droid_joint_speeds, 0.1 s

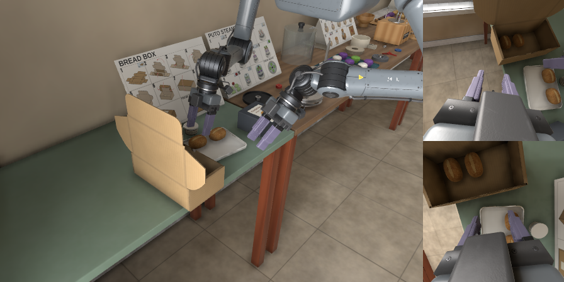R joints 4 6 -25 105 -2 -91 28, 467 -107 922, 29 0 -96, 0 -100 0, 63. L joints 24 47 -57 122 -30 -58 80, 450 119 971, 60 -23 -76, -36 -93 0, 43. Torso joints 543. Camera 1133 603 1520, -59 -58 -56, -70 71 1

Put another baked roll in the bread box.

[-0.64, 0.36, -0.05, 0.77, 0.08, -0.12, 0.14, 0.33, -0.01, 0.00, 0.00, 0.01, 0.01, 0.00, 0.00, 0.54, 0.000]
